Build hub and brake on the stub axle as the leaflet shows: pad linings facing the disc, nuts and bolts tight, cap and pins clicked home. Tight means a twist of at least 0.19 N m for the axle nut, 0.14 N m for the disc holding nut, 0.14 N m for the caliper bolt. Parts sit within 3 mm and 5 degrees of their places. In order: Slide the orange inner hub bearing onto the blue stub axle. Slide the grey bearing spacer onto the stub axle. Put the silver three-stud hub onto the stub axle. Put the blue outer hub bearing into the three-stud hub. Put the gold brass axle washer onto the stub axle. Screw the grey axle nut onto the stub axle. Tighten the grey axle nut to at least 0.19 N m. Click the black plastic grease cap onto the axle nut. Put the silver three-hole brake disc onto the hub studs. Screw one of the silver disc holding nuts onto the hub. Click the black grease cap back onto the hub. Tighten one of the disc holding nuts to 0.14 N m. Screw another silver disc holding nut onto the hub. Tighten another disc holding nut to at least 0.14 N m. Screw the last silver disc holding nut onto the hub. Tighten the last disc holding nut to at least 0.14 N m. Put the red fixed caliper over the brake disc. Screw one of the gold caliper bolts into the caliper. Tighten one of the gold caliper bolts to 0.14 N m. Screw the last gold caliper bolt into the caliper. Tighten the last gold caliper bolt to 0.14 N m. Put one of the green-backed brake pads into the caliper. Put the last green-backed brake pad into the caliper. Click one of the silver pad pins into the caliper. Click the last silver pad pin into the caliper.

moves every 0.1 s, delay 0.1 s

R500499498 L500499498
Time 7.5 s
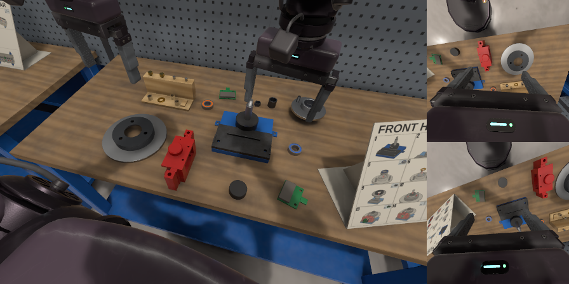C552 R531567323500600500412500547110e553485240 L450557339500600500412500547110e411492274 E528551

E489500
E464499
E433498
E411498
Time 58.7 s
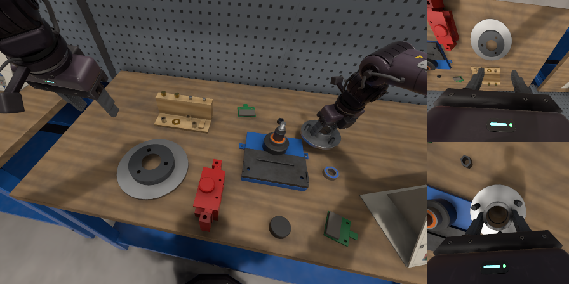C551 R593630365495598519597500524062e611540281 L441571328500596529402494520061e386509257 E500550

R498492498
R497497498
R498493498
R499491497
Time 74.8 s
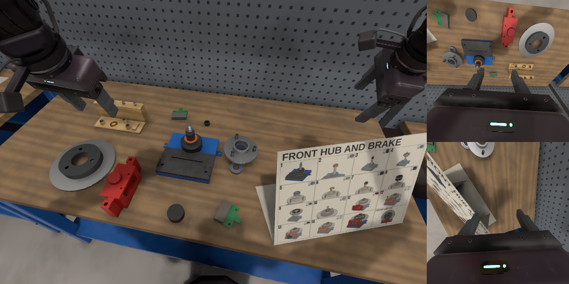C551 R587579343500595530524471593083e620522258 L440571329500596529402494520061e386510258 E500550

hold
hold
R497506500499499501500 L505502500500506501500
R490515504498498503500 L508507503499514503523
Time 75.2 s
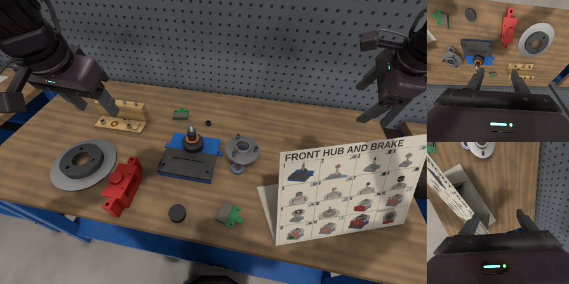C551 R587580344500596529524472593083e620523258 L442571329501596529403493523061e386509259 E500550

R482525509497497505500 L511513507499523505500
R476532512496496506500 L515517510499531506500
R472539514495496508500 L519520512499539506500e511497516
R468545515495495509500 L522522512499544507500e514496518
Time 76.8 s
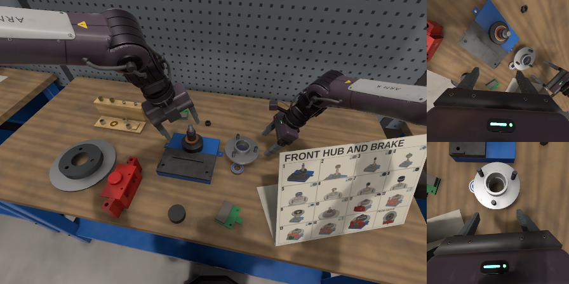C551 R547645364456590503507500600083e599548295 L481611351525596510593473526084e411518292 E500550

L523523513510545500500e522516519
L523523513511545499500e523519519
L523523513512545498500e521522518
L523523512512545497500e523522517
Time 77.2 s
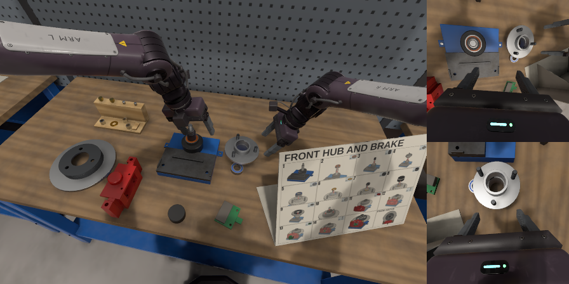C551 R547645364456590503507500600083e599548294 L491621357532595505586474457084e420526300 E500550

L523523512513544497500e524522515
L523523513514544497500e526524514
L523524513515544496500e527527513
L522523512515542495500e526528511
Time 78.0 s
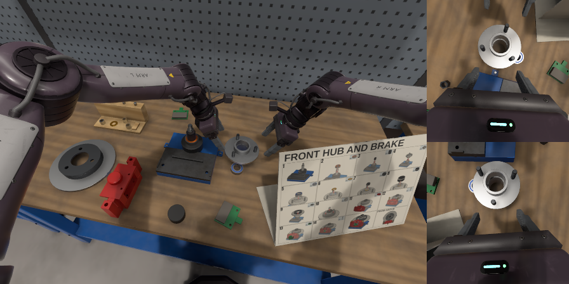C551 R547645364456590503507500600083e599548294 L509642367543590497494499400084e439545308 E500550

L499509499
hold
hold
L499499498
hold
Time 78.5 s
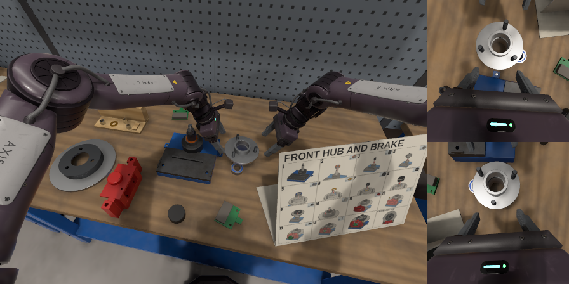C551 R547645364456590503507500600083e599548294 L509645367543590497493500400084e440547309 E500550

hold
L498499499
L496499499
hold
L498499498
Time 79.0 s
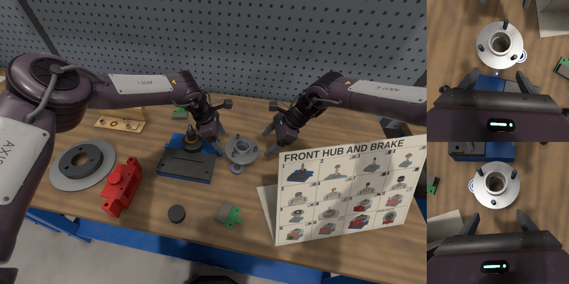C551 R547645364456590503507500600083e599548294 L508645367543590497493500400084e439547309 E500550

hold
hold
R498505499 L500506498
R495513499 L501513498
R493519500500499500500 L502519498
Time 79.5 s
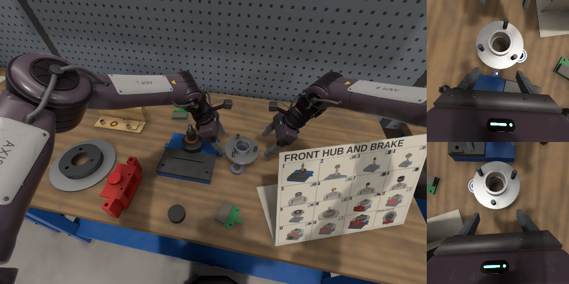C551 R547647364456590503507500600083e598550295 L509647367543590497493500400084e440549309 E500550

R492521500 L503521498e510524501
R493518500500500499500 L503519498500500499500
R493514499 L503515497
R493510499500500500500 L503509497
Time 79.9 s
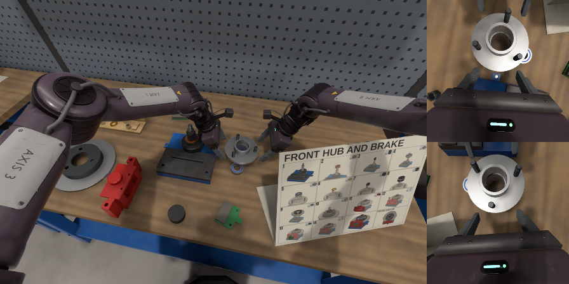C551 R544655365457590503507500600083e594554297 L510656367543590497493500400084e443556309 E500550

R494507499 L504507498
R494505499 L505506498
R494505499 L505505498
R493503499 L504502498
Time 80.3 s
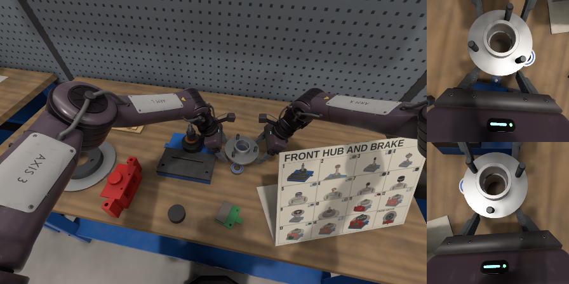C551 R541659365457590502507500600083e592557299 L513659366544590497493500400084e446559309 E500550

R493500499 L504500498
R493498499 L504499498
R492498499 L506499497
R491498500 L507498497
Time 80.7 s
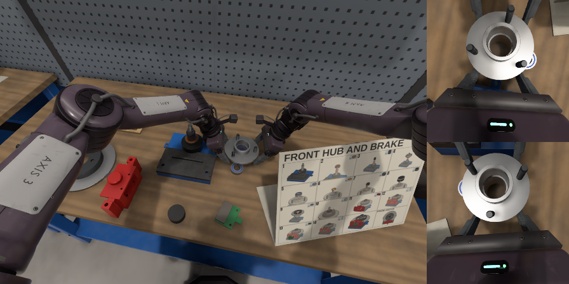C551 R540660365457590502507501600084e591557299 L514660367543590497493500400085e447560309 E500550

L508498497
R491497500
hold
hold
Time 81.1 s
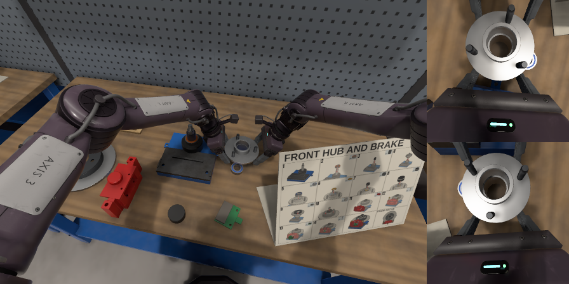C551 R540660365458591502507501600085e591557299 L514660367542591497494500400085e448560308 E500550

R490495500 L508496497
R489494500 L509494497
R487491500 L510492497
R486488500 L512488496
R486484499 L513484495
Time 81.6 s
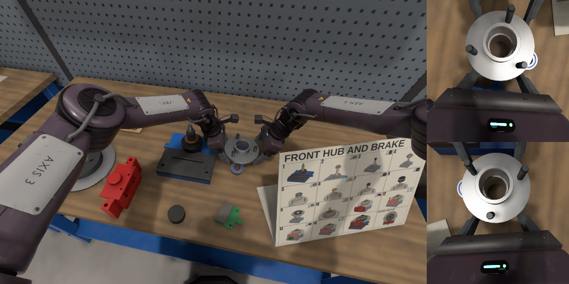C551 R540659364459591502507501600085e591556298 L514659366541591497494499400086e448558307 E500550

R485481498 L513482494
R484481498 L513482494
R484483499 L513483495
R484484500 L513485496
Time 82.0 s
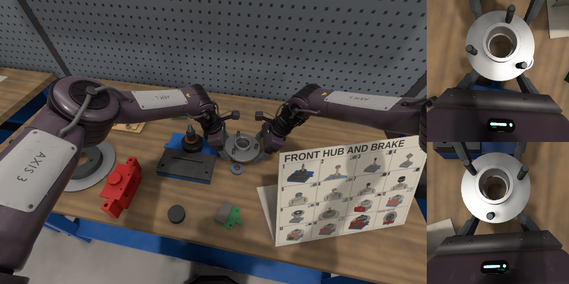C551 R540655364459591502508501600086e592554298 L514655366541591497494500400086e446555308 E500550

R485485500 L513486496
R485487499 L513488495
R485488499 L513489495
hold
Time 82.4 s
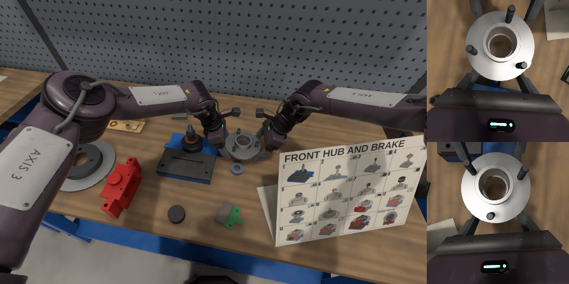C551 R540653364459591502508501600086e593552298 L514653366541591497494500400086e446554308 E500550

hold
hold
R484490499 L512491495
R483488499 L511489495
R482486500 L510487496
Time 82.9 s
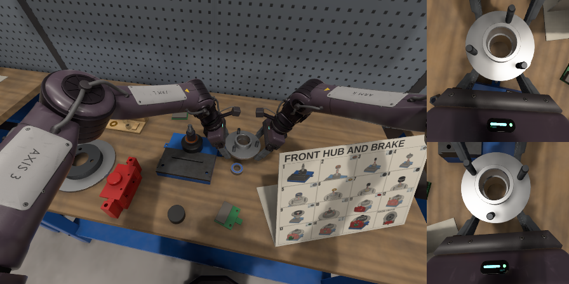C551 R540652364459591502508501600086e593552297 L514652366541591497494500400086e445553308 E500550

R481484499 L509485496
R480481500 L508482496
R479479500 L507480496
R479477500 L507478496
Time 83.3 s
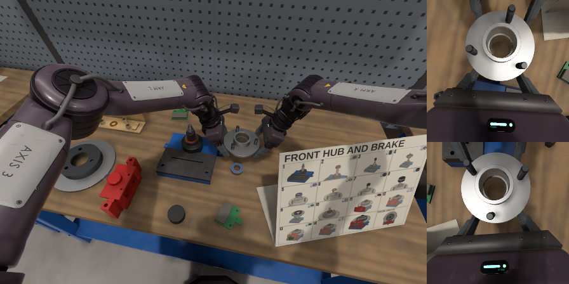C551 R538648365459591502508501600086e593549298 L512648366541591497494500400086e443550308 E500550

R478475500 L506476496
R477472500 L504473496
R476470500501499502500 L503471496
R476468500 L502468497
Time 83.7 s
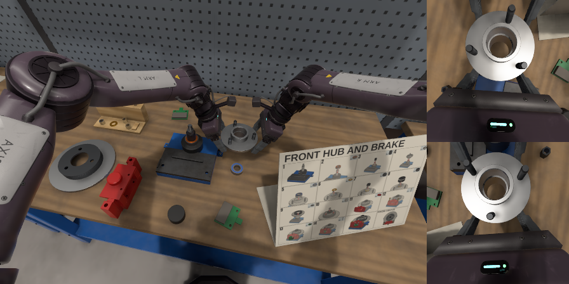C551 R535640365459591502508501600086e592545298 L509640367541591497494500400086e438544307 E500550

R475466501 L500467497
R474465501 L499467497500501496500
R473465501 L498467497
R471467501501498503500 L495468497500501496500
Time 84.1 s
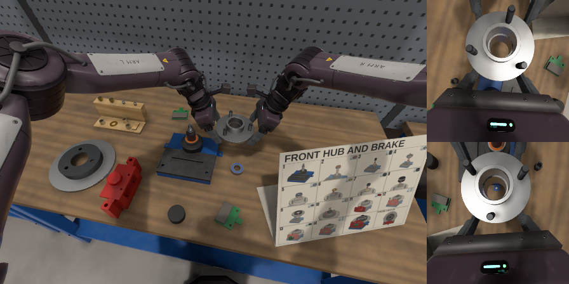C551 R530629366460592502508501600086e590540298 L504629368542591497494500400086e433537306 E500550

R467470502 L491471498
R464475502501498502500 L487476498500501496500
R461479502 L484480499
R459483503502498502500 L482485499501501496500
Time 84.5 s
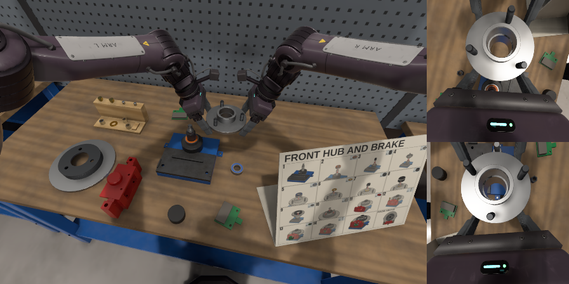C551 R520620367460592501506502600086e583536300 L495620369543590498496499400086e426532303 E500550

R459487503502497502500 L482489499501500497500
R459490503 L482491499500500497500
R460491502501497503500 L483492499500500497500
R462492502 L485494498500500497500
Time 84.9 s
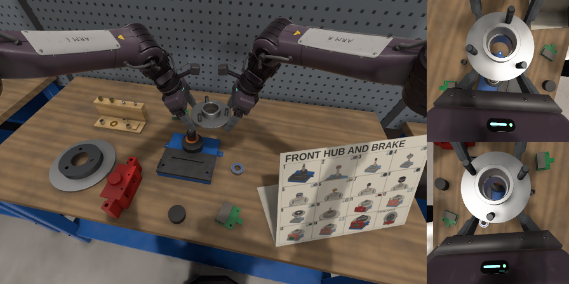C551 R508618369461592500504501600086e573536304 L482618370544590499498500400086e419531300 E500550

R465492501502498502500 L488494498
R468492501502498502500 L491493498500501497500
R470492501 L493493498
R473494500501498503500 L496494498500501497500
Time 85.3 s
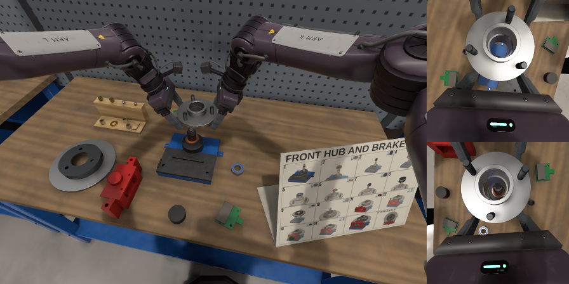C551 R498618371462593499502502600086e564537306 L472618371544590500500500400086e414530298 E500550

R476494499 L499495497
R480496499 L503497497
R484498498502499503500 L507498497501502497500
R488499498 L511498496e503511505
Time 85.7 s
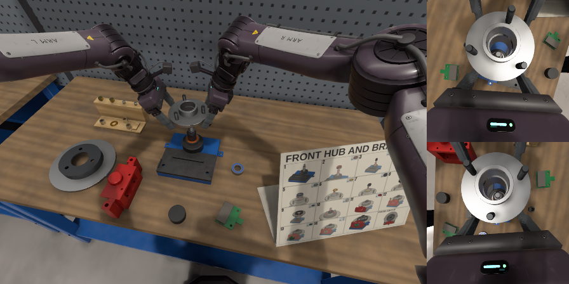C551 R493619372462593499501502600086e559538306 L467619372545589500501499400086e413531298 E500550

R489498497 L513497496e505511506
R490496497501499503500 Le508507506
hold
hold
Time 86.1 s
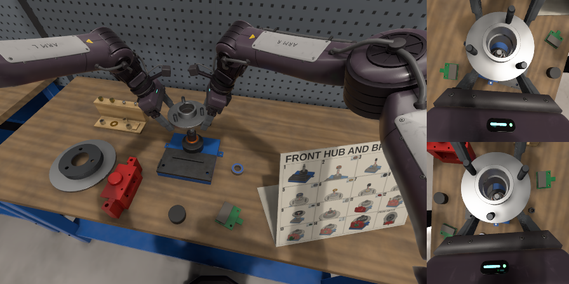C551 R492620372462593499501501600086e558539306 L466621372545589500502500400087e412534298 E500550

R490495496 L514494495
R491497496 L515496495501502498500
R492499496502499504500 L516499496501502499500
R492501497 L517501496
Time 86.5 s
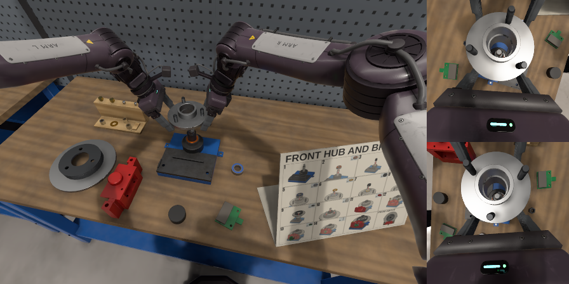C551 R492621372462593499500501600086e560540307 L467622372544590501502500400087e412534298 E500550

R491504497501499505500 L517504496
R489507496 L517506496500503498500
R488509496 L516509496
R487510497 L515511496
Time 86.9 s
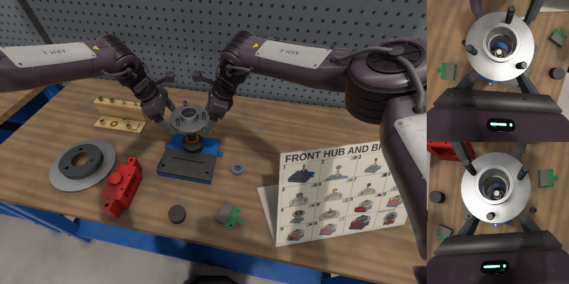C551 R493627372460592499501501600086e560543307 L467627372543590501502500400087e413537300 E500550

R487511496 L515512495501502497500
R487511496 L516511495
R487509496 L517509496
R487506497 L517507496
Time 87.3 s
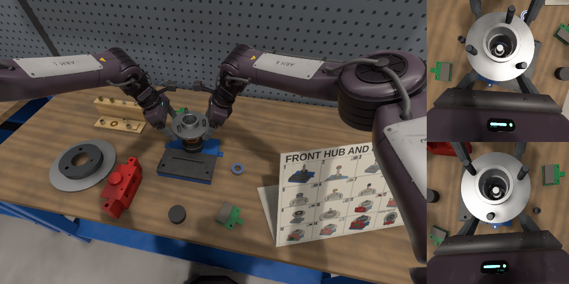C551 R493635372461592499500501600086e559547307 L467635372543591501502500400087e414541301 E500550

R487504497 L517505496
R486502496 L517503496
R486499496 L516499496
R486496497 L516497496
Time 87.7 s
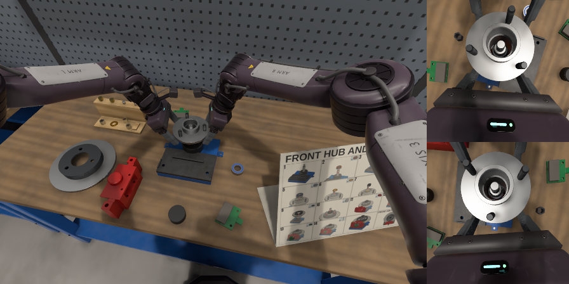C551 R493640372461592499500501600086e558550307 L467640372542591501502500400087e414543301 E500550

hold
R487493496
hold
hold
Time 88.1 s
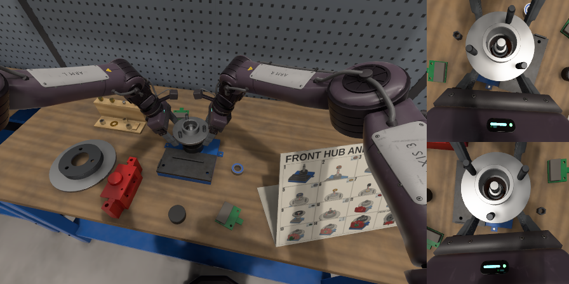C551 R493640372461592499500501600086e558550308 L467640372542591501502500400087e415544301 E500550

R487494497 L517494497
R487495497501500504500 L517495497501503497500
R487497497 L517497497
R487498497 L517498496
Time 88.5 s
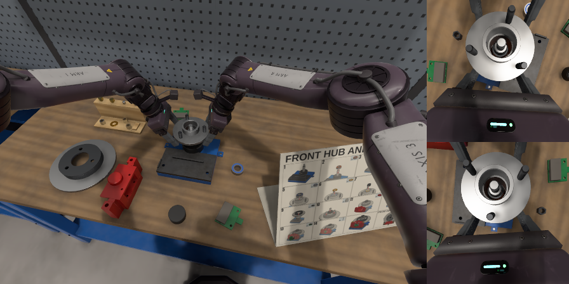C551 R493641372460592500501500600086e558551308 L467641372542591501502501400087e415544302 E500550

R487498496 L517499496
R487498496 L517499496
R487499496 L517499496
R487499497 L517499496
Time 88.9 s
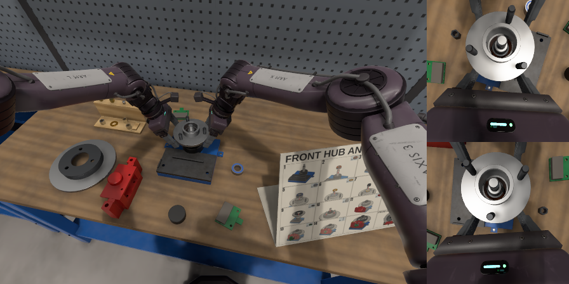C551 R493644372460592500501500600086e558552308 L467644372542591501501501400087e416546302 E500550

R487498497 L517498496
R487496497 L517497496
R487497497 L517497496500503497500
hold
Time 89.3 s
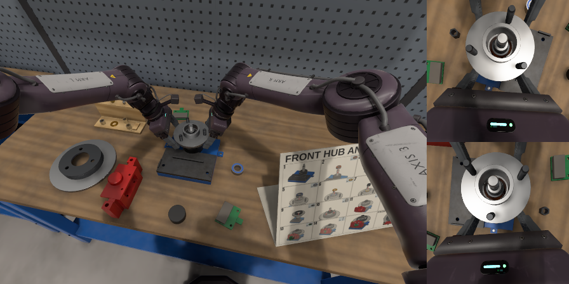C551 R493645373460592500501500600086e557553308 L467645372542591501502501400087e416547303 E500550

hold
R491497497 L513497497
R495498498 L509498497
R500498498 L503498498
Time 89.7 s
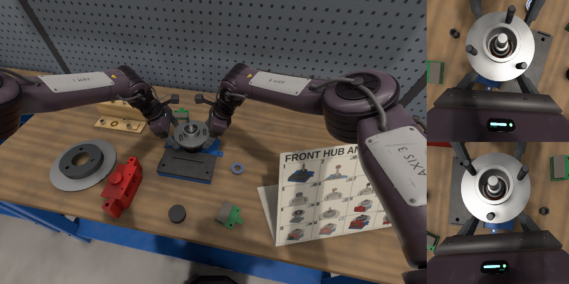C551 R493645373459591500501500600086e558554308 L467645373543590501501500400087e416547303 E500550

R505497498 L498498498
R511493498 L491495498e499506500
R515489498 L486491498e496504499
R510492498 L491493498
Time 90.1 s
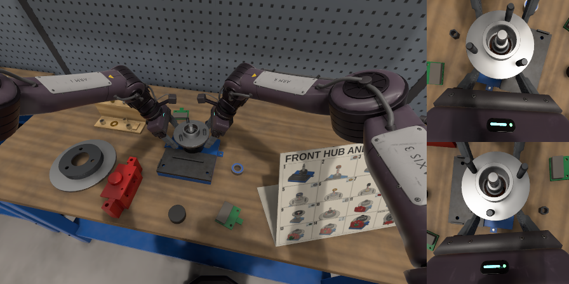C551 R496643373458591500500500600083e562552308 L465644373544590500499501400084e413547302 E500550

hold
hold
R503491499 L498491499
R507482498 L495481498
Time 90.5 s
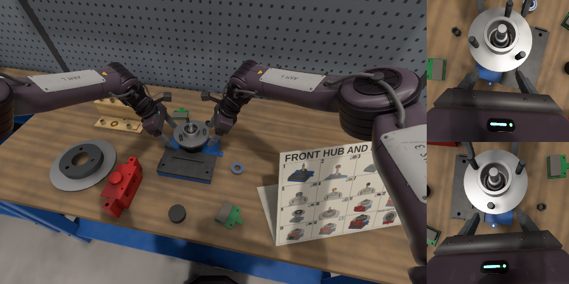C551 R497642373458591500500500600083e563551308 L463643373545590500499500400084e413546302 E500550

R509474497 L492473498
R510472496 L491469497
R514474494500500498500 L490466494501499501500
R518482489500499495483 L489463489501498503500
